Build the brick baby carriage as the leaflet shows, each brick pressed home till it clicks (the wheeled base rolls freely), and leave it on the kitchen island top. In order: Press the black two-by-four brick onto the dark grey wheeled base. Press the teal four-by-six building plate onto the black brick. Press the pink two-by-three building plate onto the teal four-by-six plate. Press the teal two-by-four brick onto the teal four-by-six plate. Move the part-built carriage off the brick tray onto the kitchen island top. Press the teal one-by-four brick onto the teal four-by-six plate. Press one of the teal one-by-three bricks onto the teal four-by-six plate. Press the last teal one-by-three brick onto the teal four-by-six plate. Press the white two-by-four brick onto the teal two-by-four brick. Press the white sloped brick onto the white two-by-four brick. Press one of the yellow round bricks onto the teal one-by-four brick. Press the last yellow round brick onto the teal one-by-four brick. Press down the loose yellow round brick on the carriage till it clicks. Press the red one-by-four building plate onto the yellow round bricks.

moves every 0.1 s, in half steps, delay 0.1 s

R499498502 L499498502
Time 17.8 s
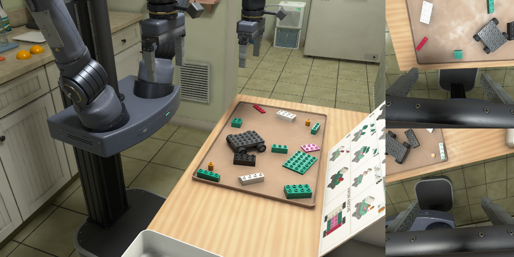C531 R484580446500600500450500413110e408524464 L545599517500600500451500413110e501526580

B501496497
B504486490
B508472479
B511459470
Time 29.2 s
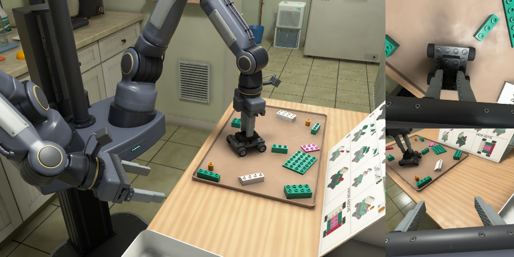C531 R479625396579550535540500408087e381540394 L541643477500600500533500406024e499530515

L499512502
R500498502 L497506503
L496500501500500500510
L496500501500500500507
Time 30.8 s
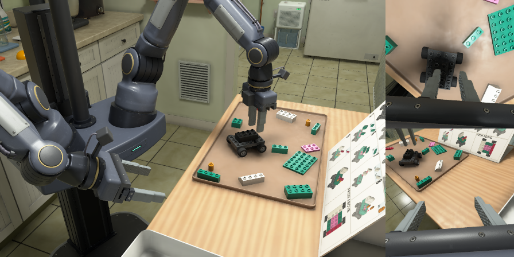C531 R479625396579550535540500408087e381539394 L548636472500600500544500410040e499530514

L585500451500468500500
L585500449500470500500
L583502450500470498500
L568518459500472498500
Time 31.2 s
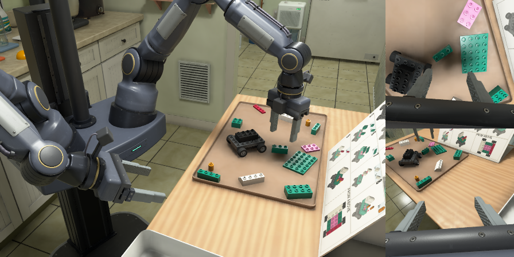C531 R479625396579550535540500408087e381539395 L566636461499600501563501423061e508539501

L552534469500476498500
L533542482500486498500
L517540492498494499500
L505530497
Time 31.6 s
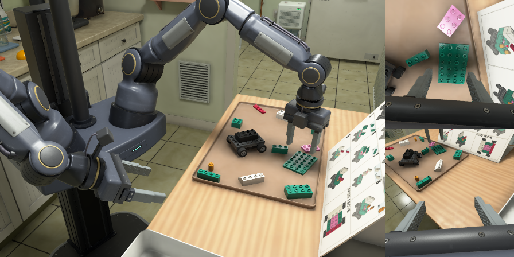C531 R479625396579550535540500408087e381539395 L576643455500600501574501433061e516550492

L500516500
hold
hold
hold
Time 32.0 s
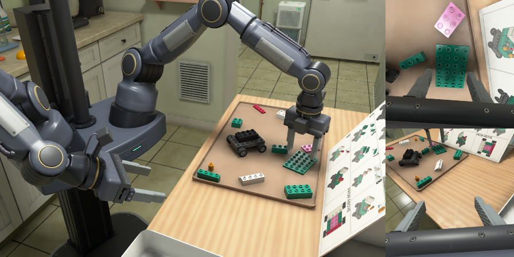C531 R479625396579550535540500408087e381539395 L577647455500600500574500433061e517552491

L502510501502498500500
L504520499502496500500
L502530500
L500528500
L499522502
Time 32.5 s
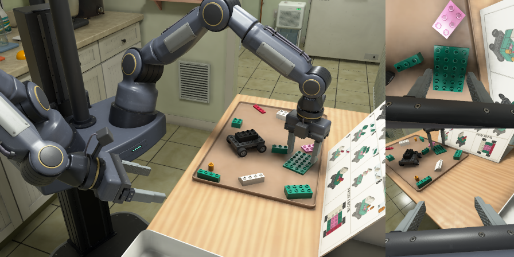C531 R479625396579550535540500408087e381539395 L578651455500600501575500434061e518554490

L499510502
L499504502
hold
hold
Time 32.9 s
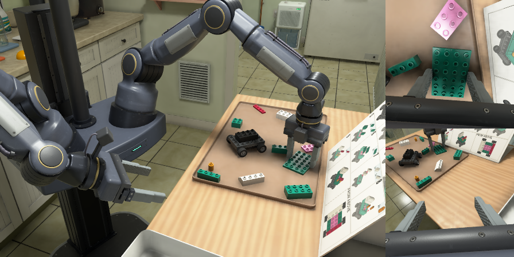C531 R479625396579550535540500408087e381539395 L578654455500600500575500434061e519555489

L498500500500500500460
L498500500500500500460
L499500502500500500460
L499500502
hold
L499500502500500500490
L499500502500500500490
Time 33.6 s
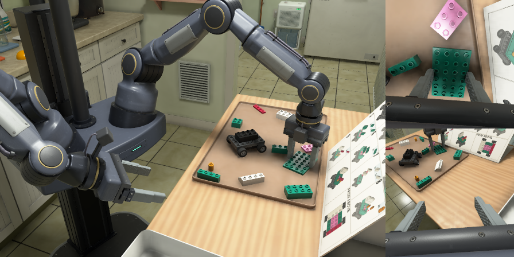C531 R479625396579550535540500408087e381539395 L578654455500600500575500434056e519555489

L499494502500500500490
L499484502
L498462500
L497442503500502500500
L486430510500508500500
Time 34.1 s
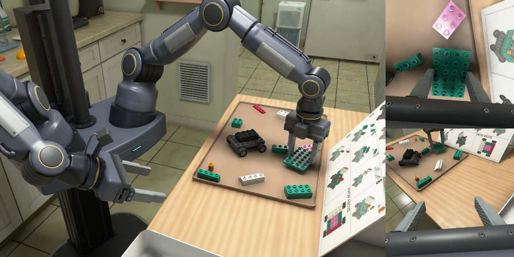C531 R479625396579550535540500408087e381539395 L577649455500600500575500434056e518554490

L472434521500516500500
L453454534500522500500
L439476545500528500500
L428490552500530502500e466452557
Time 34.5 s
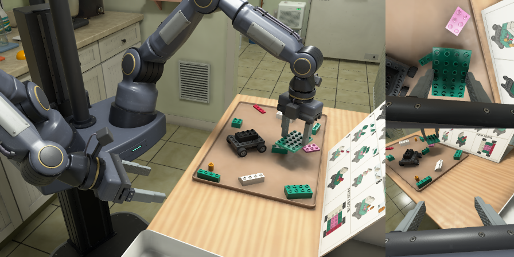C531 R479625396579550535540500408087e381539395 L570637460501600500566500425056e512544496

L423496557500532502500
L424498559500532500500
L425498555500530500500
L433498547500528502500
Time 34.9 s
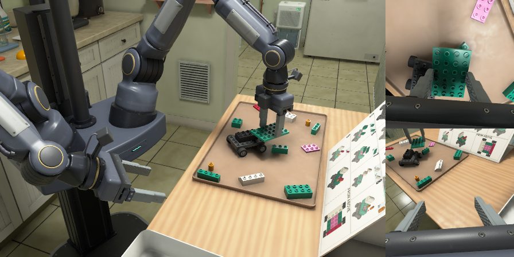C531 R479625396579550535540500408087e381540395 L554637472501600500547500412056e504534509

L449500537500524502500
L471500523500518500500
L485500514500510500500
L493500506
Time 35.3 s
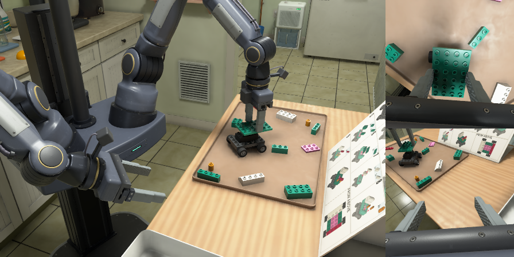C531 R479625396579550535540500408087e381540394 L545637478501600500532500405056e498529517

hold
hold
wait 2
L496502499
L491504498
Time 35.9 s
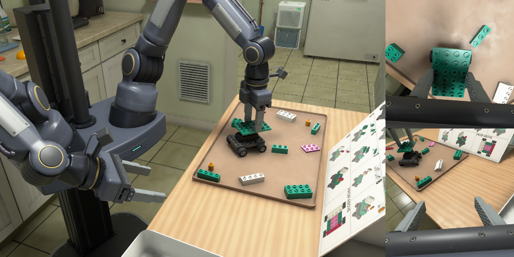C531 R479625396579550535540500408087e381540395 L545637478500600500532500405056e498529518

L485506495500498500500
L480506494
L482506494500498500500
L487504497
